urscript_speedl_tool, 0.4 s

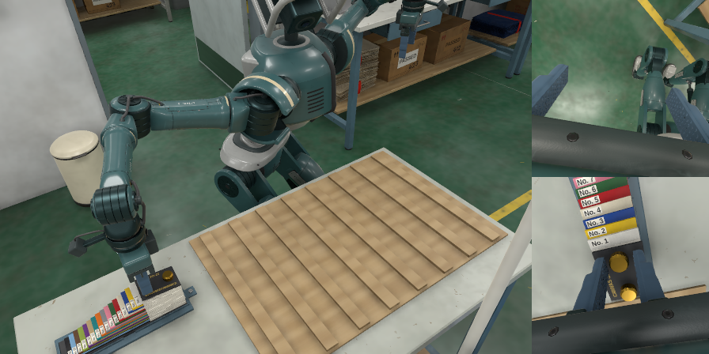R -284 667 501, -2 100 -1, -50 0 87, 29. L 430 556 1313, 1 100 0, -47 1 -88, 110. Base. Camera 1570, -4 63 77, 100 6 0

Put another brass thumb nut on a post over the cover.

speedl(in_tool([0.000, 0.001, 0.002, 0.01, -0.01, -1.64]), a=5) # right
rq_move(254) # right
speedl(in_tool([0.000, 0.000, 0.000, 0.00, 0.00, 0.00]), a=5) # left
rq_move(0) # left
set_base([0.000, 0.000, 0.000])
